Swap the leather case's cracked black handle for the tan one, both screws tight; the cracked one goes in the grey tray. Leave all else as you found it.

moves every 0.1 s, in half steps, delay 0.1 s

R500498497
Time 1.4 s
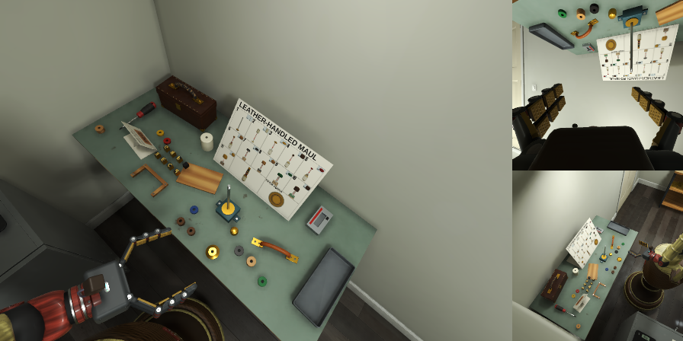C560 R472646274582533548448504586132e436529200

B502501502
B508504507
B516509514
B525514521
B533518528
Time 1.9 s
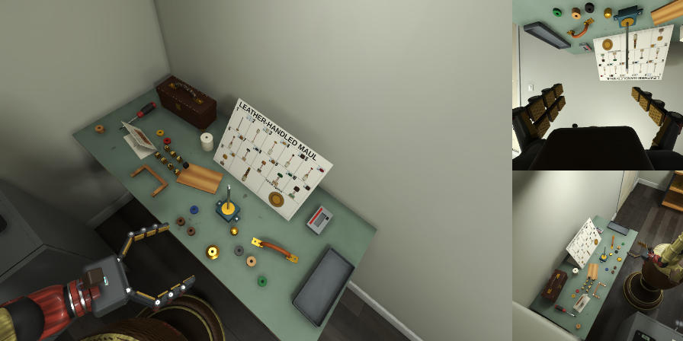C560 R469646281580533551445504584132e435530207

R501498504 B539522534
B544525538
B547528541
B550529543
B550529544
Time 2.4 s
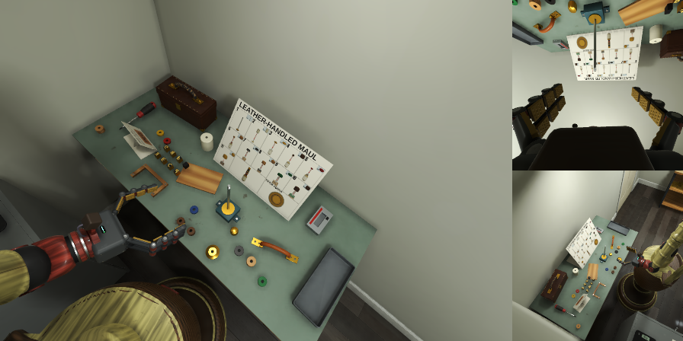C560 R457646311572533561435504576132e433529232

B549528543
B547527541
B544525538
B538522533
B531518527
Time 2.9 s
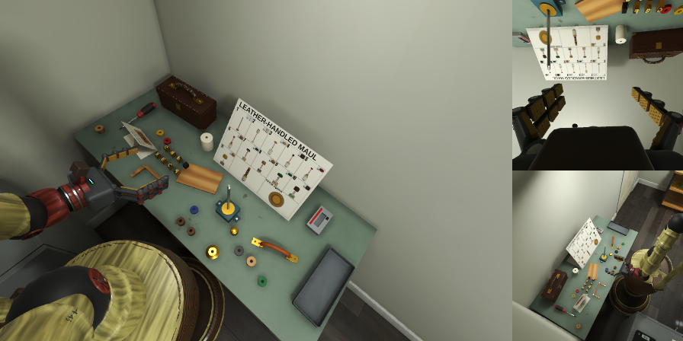C560 R439646340564533570425504566132e427529257

B524513520
B516508513
hold
hold
hold
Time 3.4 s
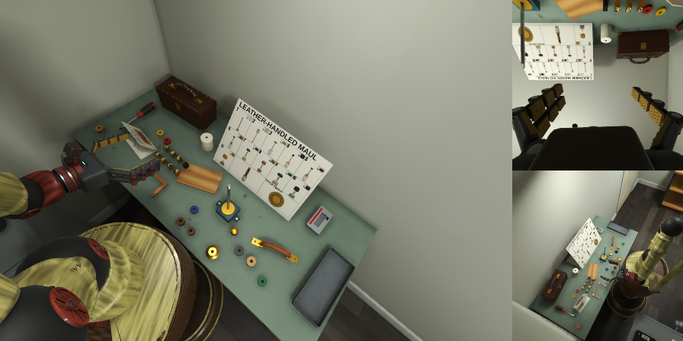C560 R434646347561533572422504563132e425529265

hold
hold
R496498510501502507460
R489498520504504516460
R479504538509508528460
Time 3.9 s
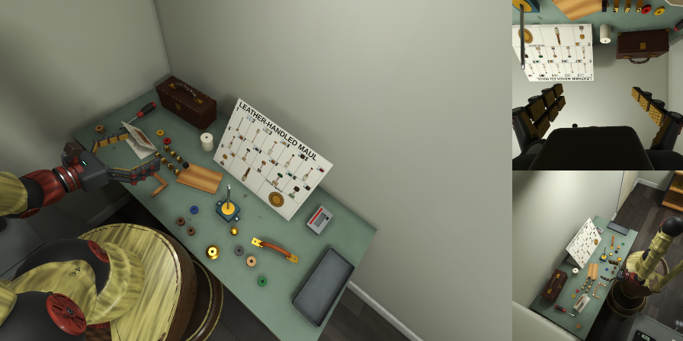C560 R433646349560535572423500564132e425529265

R469514557512514539500
R461526574513520552500
R457534584516524563460
R460538587516530569460
R464538582515534571460
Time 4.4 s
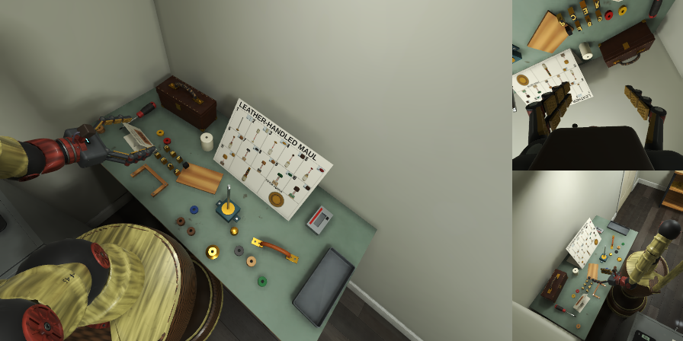C560 R425653366555550567442465574106e422531270

R467536577513536569460
R468536572512540568460
R470534571509544565500
R471532570508546564500
R472530568505550561500
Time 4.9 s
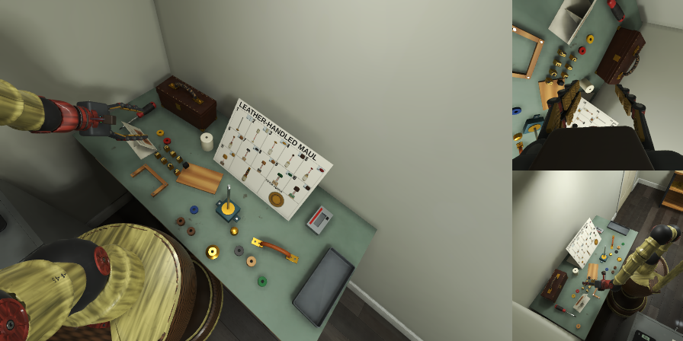C560 R416664387540574554506439579066e419536285

R474530567503554559500
R472530568501556557500
R474530567498558551500
R475528568495560548500
R475528568493562547500
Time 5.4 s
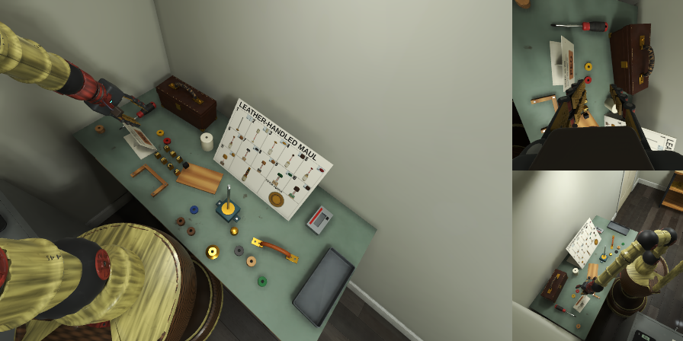C560 R409673405524590536568457560052e416539305

R477530570491564544500
R477530570486566540500
R477532572483568537500
R474532575482568533500
R474534578480570528500
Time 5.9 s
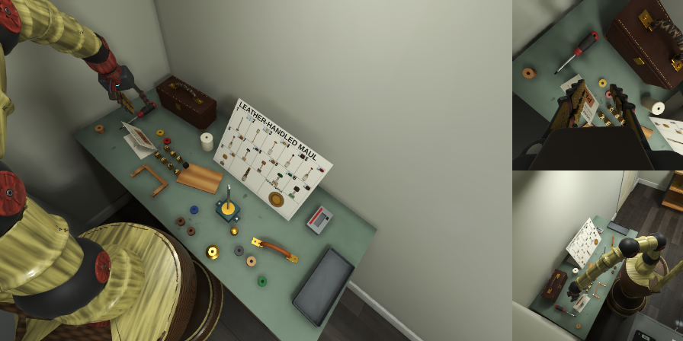C560 R403682424508599514599490511052e415550330

R474536581479568524500
R477536575479562519500
R479536572480554514500
R481534565483548511500
R484540560483542509500
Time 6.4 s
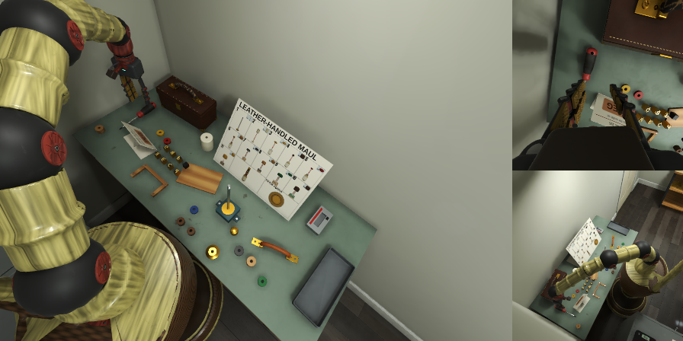C560 R397692443496600494592502460052e415574353

R484544554485536507500
R489546543489530506500
R493544530493522504500
R497532514
R500518503500504500500
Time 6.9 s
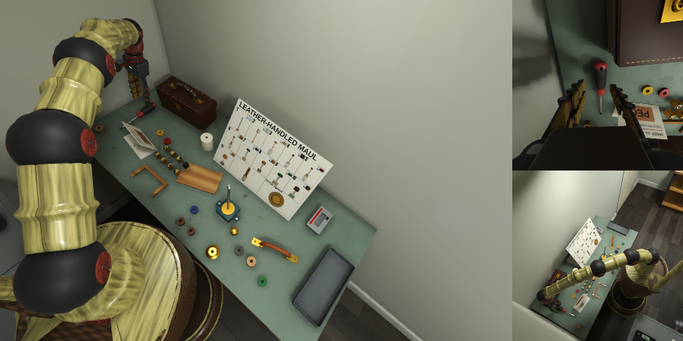C560 R394703453489598485580500440052e415596365

R501504499
R501500496
Re500546503
hold
hold
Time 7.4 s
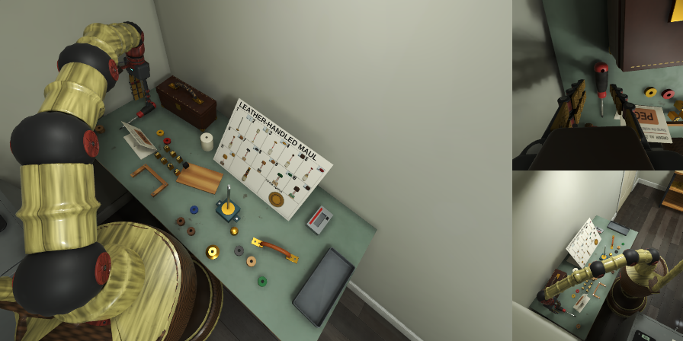C560 R394705454490598486579500439052e415598365

hold
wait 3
R503492494
hold
R503492494
hold
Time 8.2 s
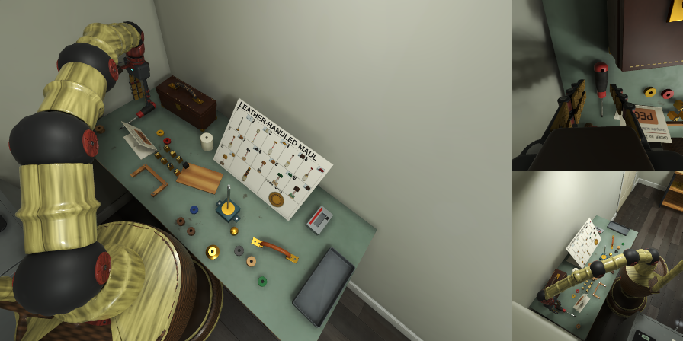C560 R394704453490598486579500439052e415597365

R501494496
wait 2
R501500496
R503504494
R506512491
R508516489
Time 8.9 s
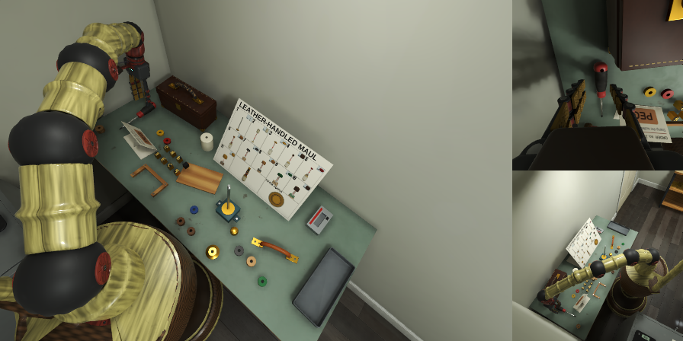C560 R394705453490598486579500439052e416597365

R508522489
R507526490
R506528491
R504528493
R501522496
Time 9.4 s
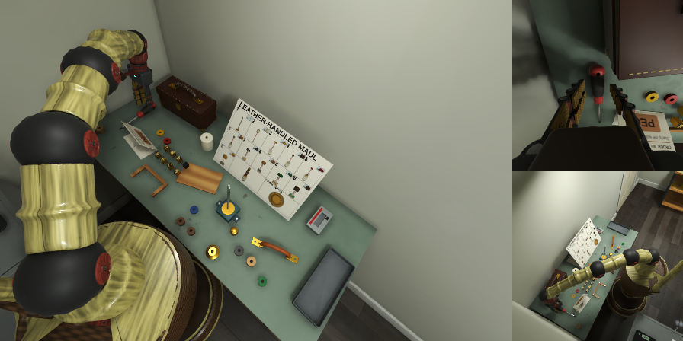C560 R396712451490598486579500439052e416601365

R501516496
R500508497
R501504499
hold
hold
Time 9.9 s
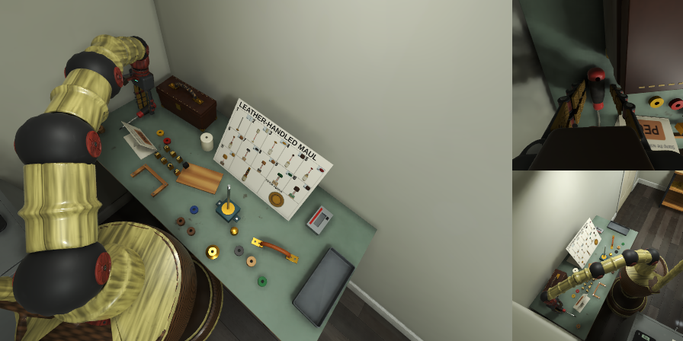C560 R395716451490598486579500439052e416603365

R501496496
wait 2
R501494496500500500460
R501494496500500500460e501540501
R503494497500500500460
R501496499
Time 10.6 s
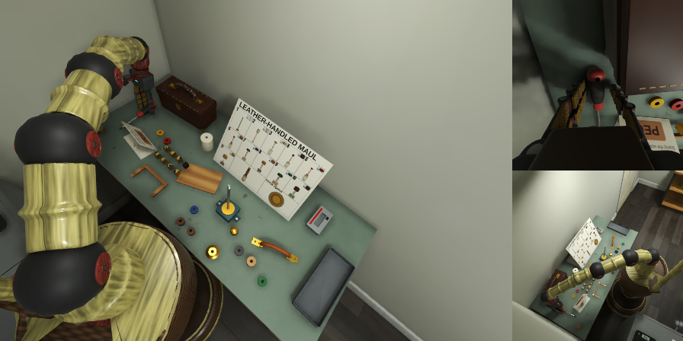C560 R396716451490598486579500439049e416603365

R501496496500500500460
R501496496500500500460
R501496496501500501466
Re500534503
hold
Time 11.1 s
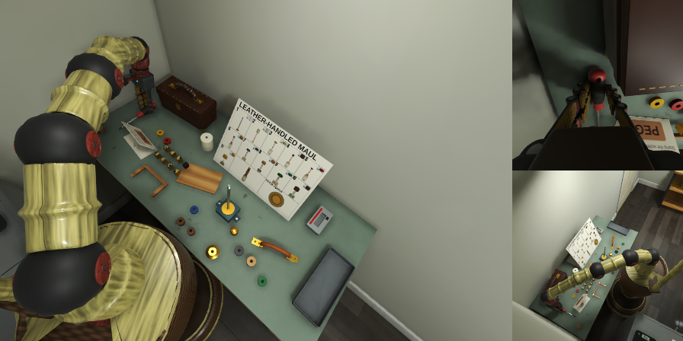C560 R396716451489598486579500439032e416604365

hold
R501494496
R501490496500500500500
R501478496
R501464496
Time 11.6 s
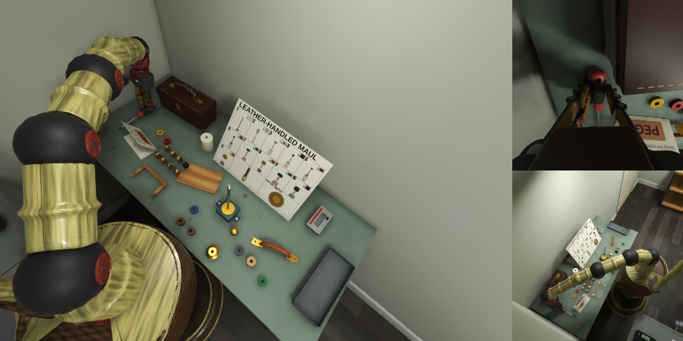C560 R396715451489598486579500439032e416603365

R501446493
R504426490
R506408486
R508394483
R510390482501500496500
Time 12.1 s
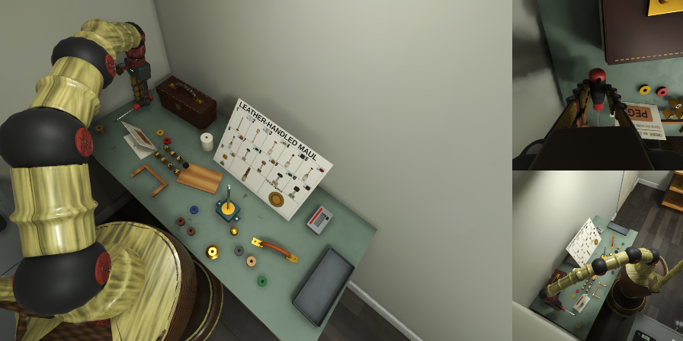C560 R396697449489599487579500439032e417588361

R514388486507502490500
R517392486514504483500
R518400487521506476500
R520410489527508470500
R521422496531510466500
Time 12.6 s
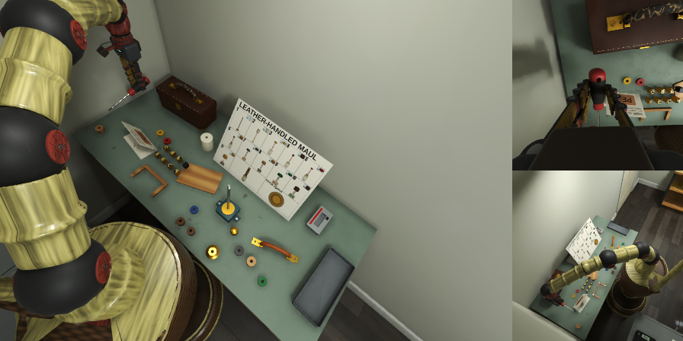C560 R400672446505600502577497436032e415565347

R524430498532510462500
R525436500532510462500
R525440500534510463500
R527442501534510463500
R530444504535508461500
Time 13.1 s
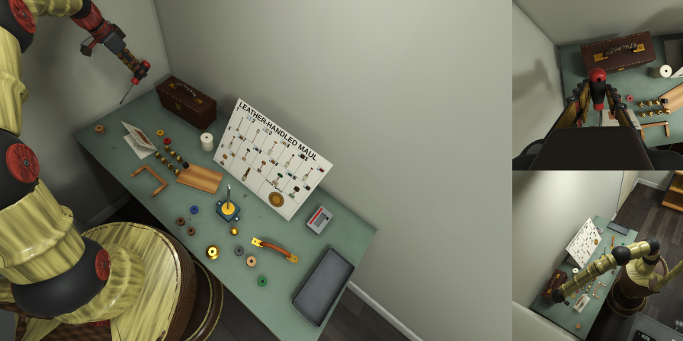C560 R406657447536589528569494428032e409553334

R531444508535508461500
R533448510535508461500
R537448514535508461500
R541452518535508461500
R545456525535508461500
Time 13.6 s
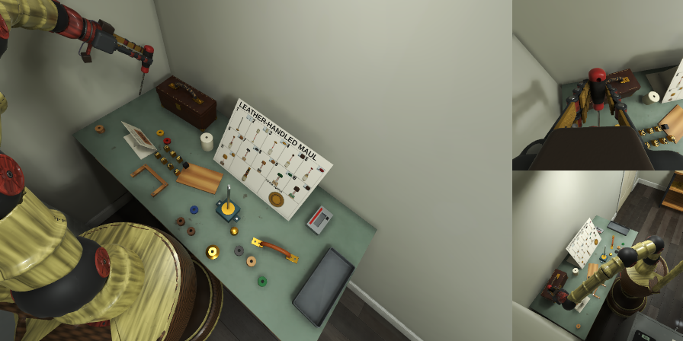C560 R414644450563561547563495422032e404555329

R544466532534508463500
R543480542532506464500
R536498544529504467500
R527516538524502476500
R517524528517502483500
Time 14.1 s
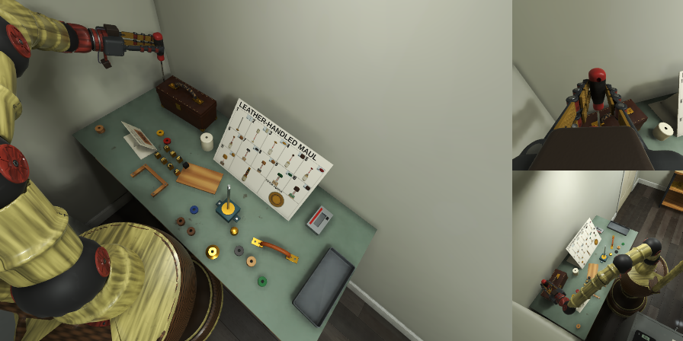C560 R423642460578529555558499419032e402568336

R510524515
R504520504504500496500
R503512497
R501506496
hold
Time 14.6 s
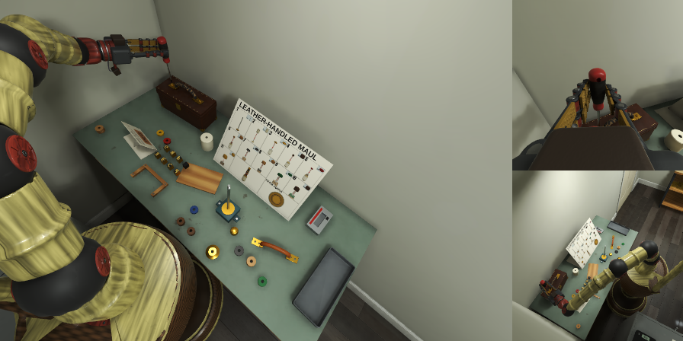C560 R424647463580523556558500418032e401574339

hold
hold
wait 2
R500502500
R500508503
R500512503
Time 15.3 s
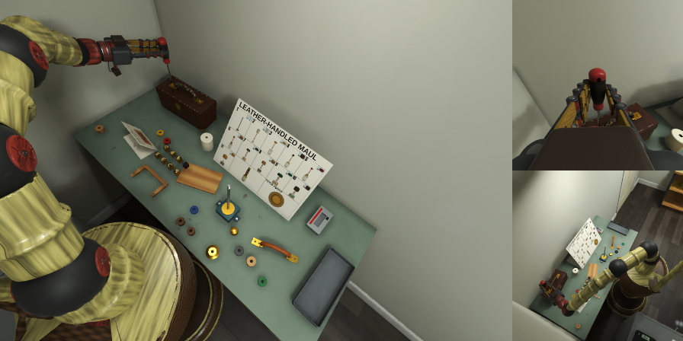C560 R424648463580524556557500418032e400576340

R503508500
R503504497
R501504496
R501504496
R501504496
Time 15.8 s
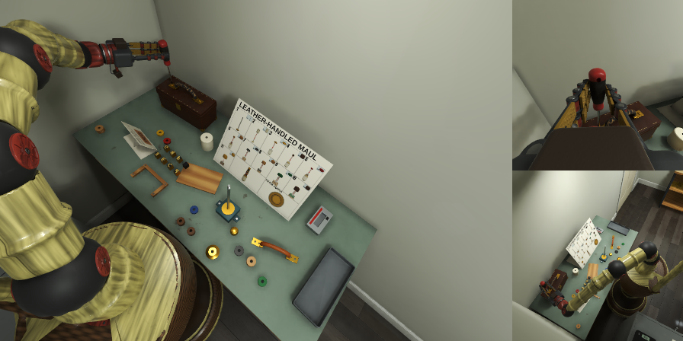C560 R424650464580523556557500418032e400577341

R503504497
hold
hold
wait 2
R504502499496500507507
R504500499490500516500
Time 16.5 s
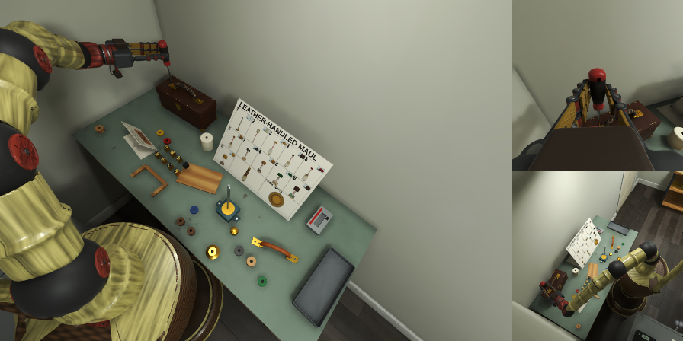C560 R424651464579524556557500418032e400577341

R503500497480500528500
R500498494475498537500
R501498493471498541500
R504498496472500540500
R504498499473500538500
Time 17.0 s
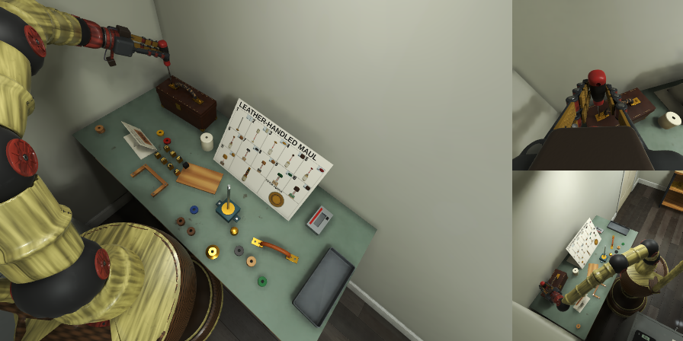C560 R424650464567556548558500418032e406565339

R504496499472500537500
R504496499472500537500
R504496499472500540500
R506494500472500540500
R507494499472500540500
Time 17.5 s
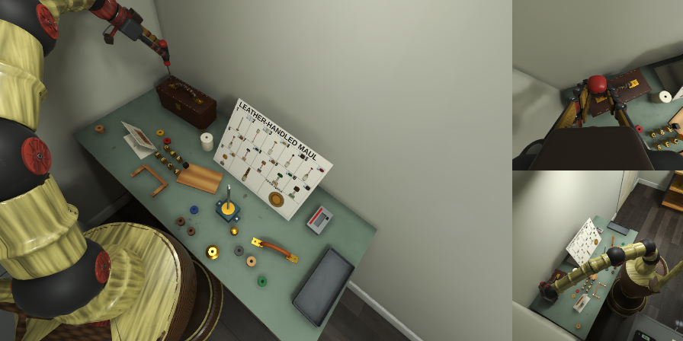C560 R425649465543585531558500418031e415559344

R507494499473500538500
R506494500473500538500
R506494500472500540500
R506496500473500538500
R506496500478500534500
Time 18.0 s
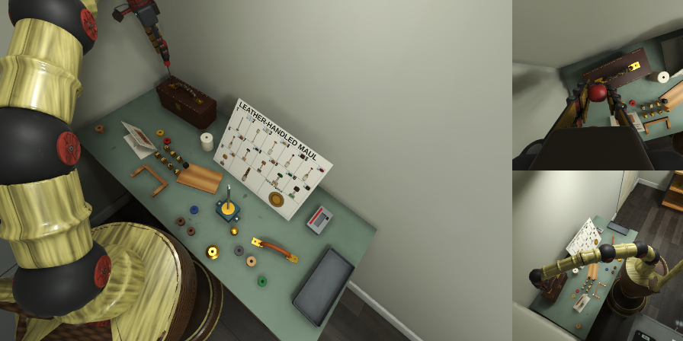C560 R426649466512599508558500418032e425567355

R504498496483500526500
R503498494490500516500
Re507548524
hold
hold
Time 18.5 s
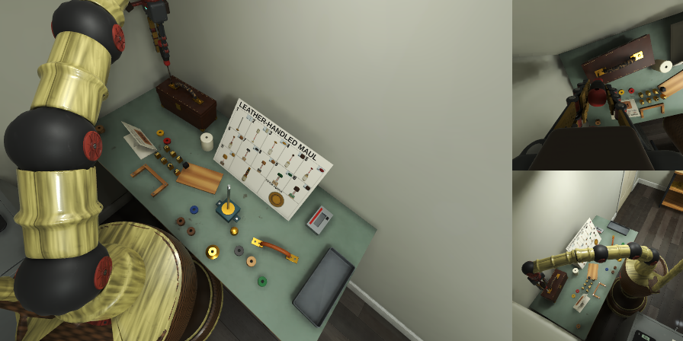C560 R427649466500600500558500419031e429573359

hold
R504498496500500500490
hold
hold
hold
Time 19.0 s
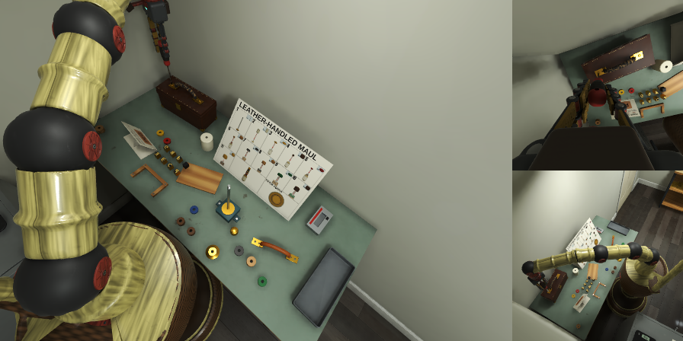C560 R427649466499600500558501419031e429574360

hold
hold
hold
hold
hold
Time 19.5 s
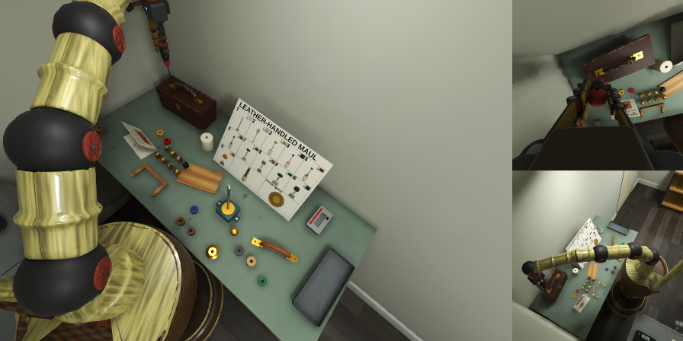C560 R427649466499600500558501419031e429574360

R503496494499490499500
R503492494499480499500
R503486494501482499500
R503480494
R503478494500500500500
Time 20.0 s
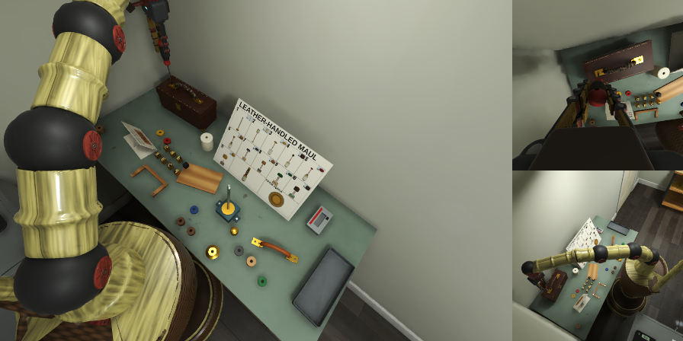C560 R427648466500600500566500425031e429573359

R501484496500508500500
R501492496499546499500
R501496496499588499500e499530516
R501496496500610500500
R501496496500614500500
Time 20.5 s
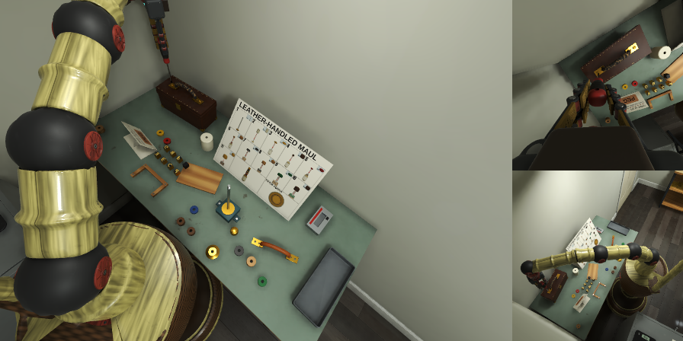C560 R427646466500600499531499405031e429573360

R503494494500616500500
R503496494500616500500
R501496496500616500500
R500494494500616500500
R500496494500616500500
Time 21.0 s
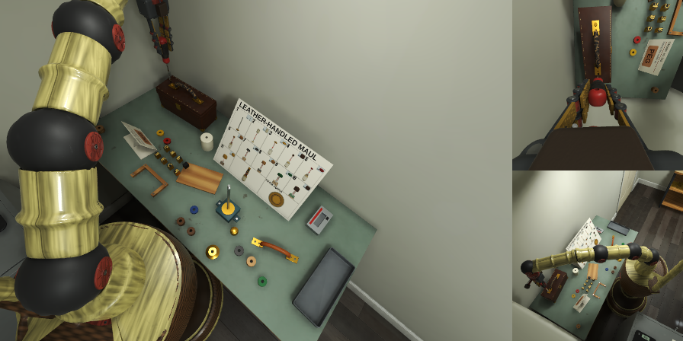C560 R427646466500600500429500430031e429573360

R501496496500610500500
R503496494500572500500
Re500534517
R503496494500504500500
hold
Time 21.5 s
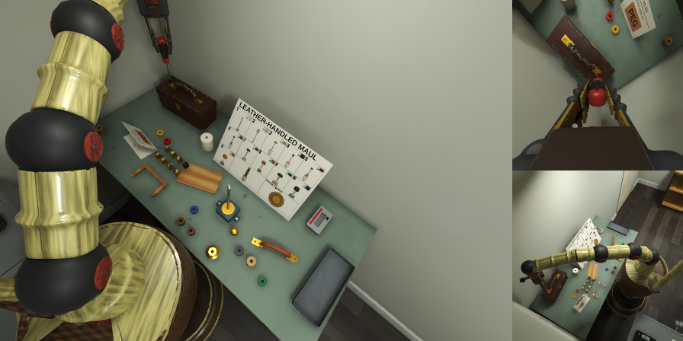C560 R427646466500600500403500474031e429572359

R501496496
R501496496500500500500
hold
hold
R503500494
R507506493
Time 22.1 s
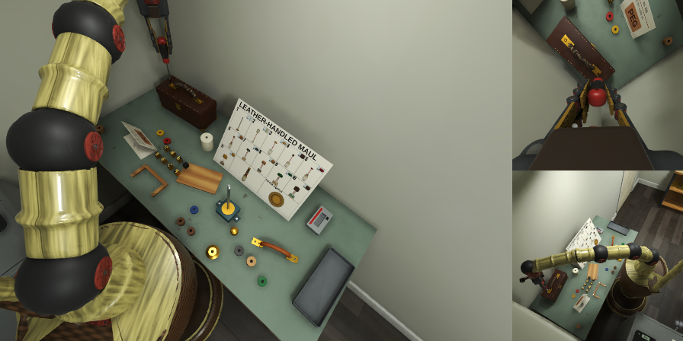C560 R427646466500600500403500475031e429573360

R507510493
R504510496500494500500
R500508497500454500500
R499506499501410501500
R499502496501384501500
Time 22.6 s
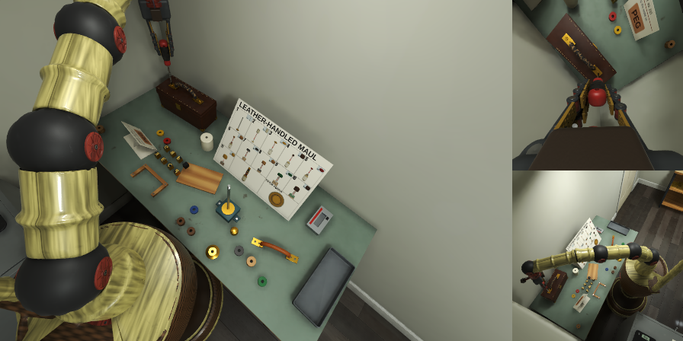C560 R428649466500600500410500456031e429574360

R499502496501380501500
R497502494501380501500
R497500494501380501500
R497500494501380501500
R497500494500378500500
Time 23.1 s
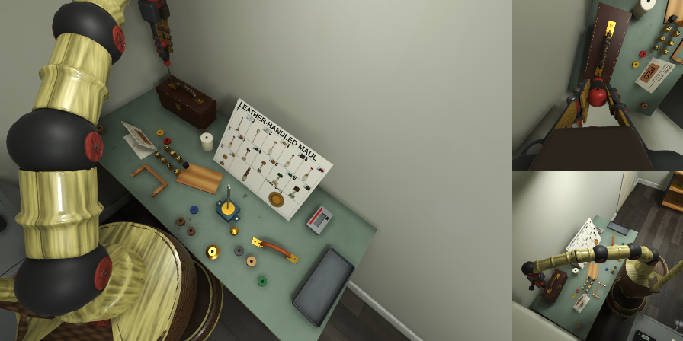C560 R427649466500600500493500400031e429573360

R499500493500378500500
R499500493500380503500
R501500493500380503500
R501500493500380503500
R501500490501380501500
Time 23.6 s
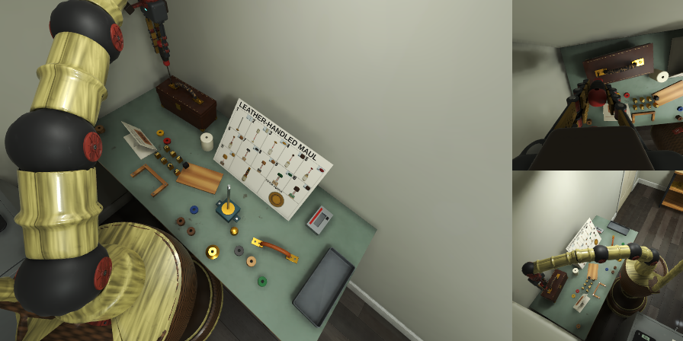C560 R426649466500600500584500445031e428573360

R501500490501380501500
R503500491500380500500
R501500493500378500500
R504500493500378500500
R504500493500380500500
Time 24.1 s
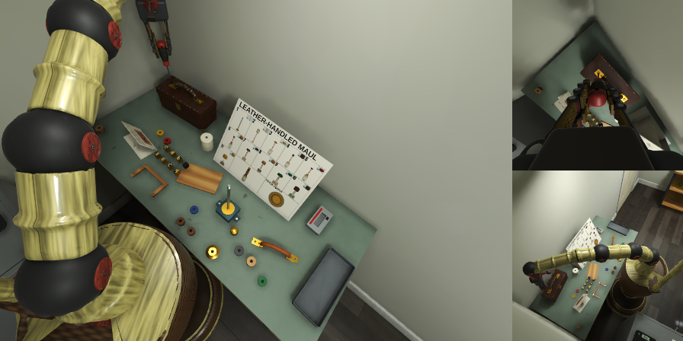C560 R426649465500600500589499546031e428571358

R506500494500380500500
R506500494500380500500
R506500494500380500500
R504500496500380500500
R504500496500380500500
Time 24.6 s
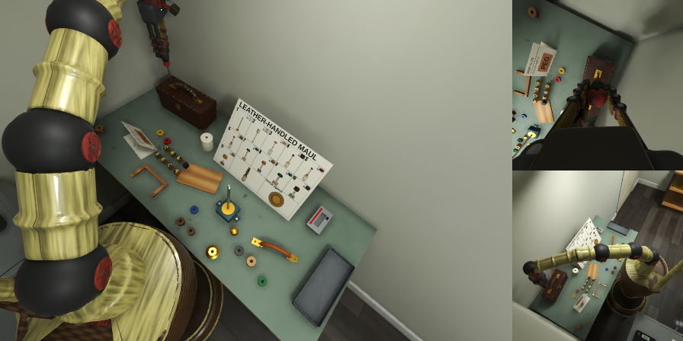C560 R427649464500600500505500600031e429570358

R504498496500388500500
R504490496
R503482494500494500500
R500478494500554500500
R499482493500594500500
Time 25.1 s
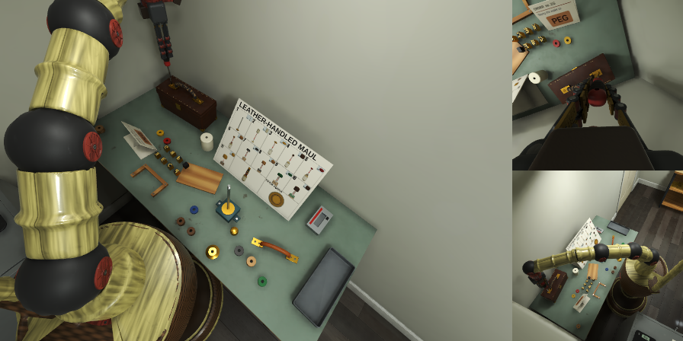C560 R428648465500600500454500589031e429570358

R499492493500614500500
R499496496499618501500
R497496497499618501500
R499496496500618500500
R499496496499618499500
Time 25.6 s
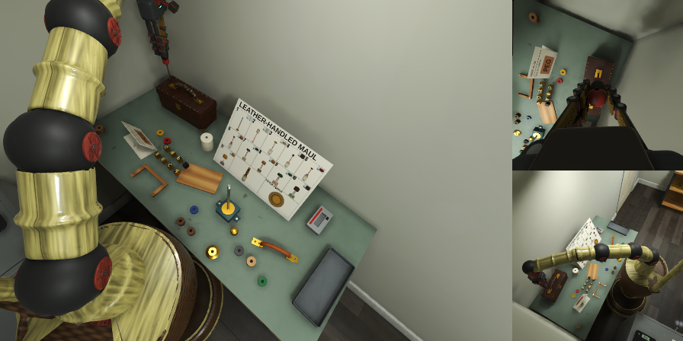C560 R427646465500600500549500587031e429569358

R499494496499618499500
R499494499500618500500
R500498500500618500500
R501498499499618501500
R501496499499618501500
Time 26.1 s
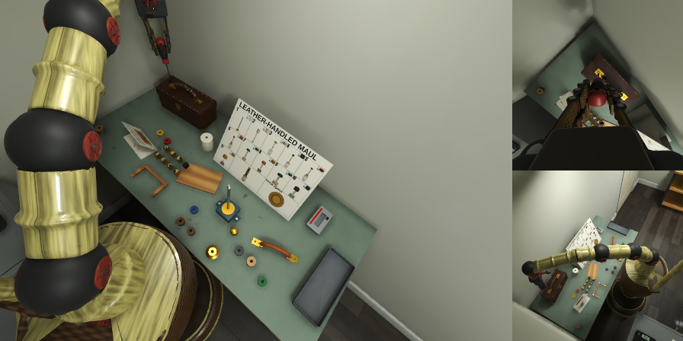C560 R426646465500600500600500503031e428570359

R503494500500618500500
R504494499500618500500
R503496497500620500500
R503498497500620500500
R504496499500618500500
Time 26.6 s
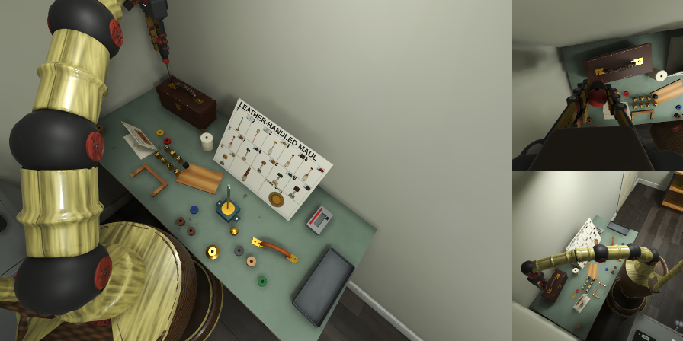C560 R426646466500600500553500415031e429571360

R506496497500618500500
R506494497500618500500
R506494494500618500500
R506496494500618500500
R504496493500618500500
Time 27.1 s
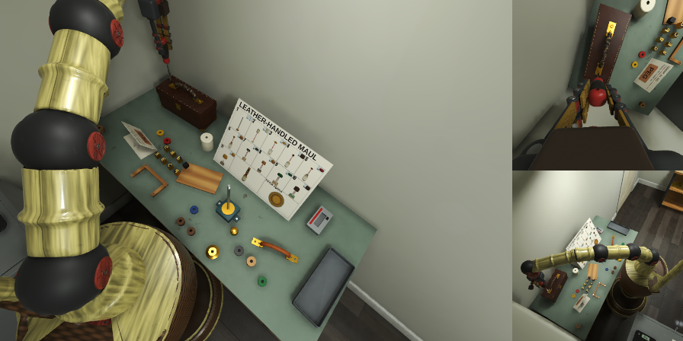C560 R427646466500600500455500411031e429570360

R504496493499618499500
R504496493499612499500
R503496494500574500500
hold
Re502552516
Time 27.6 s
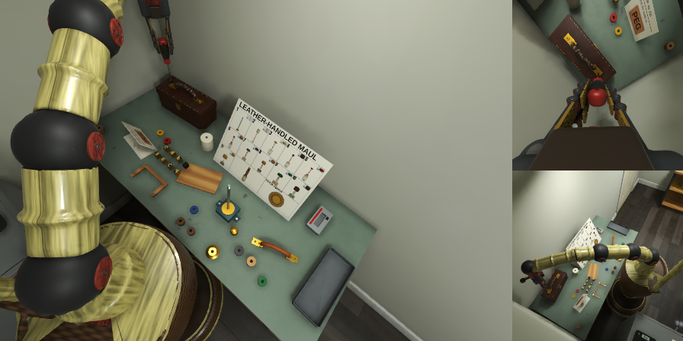C560 R428647466500600500403500474031e429570359

R501496496500500500500
hold
hold
hold
R501504493
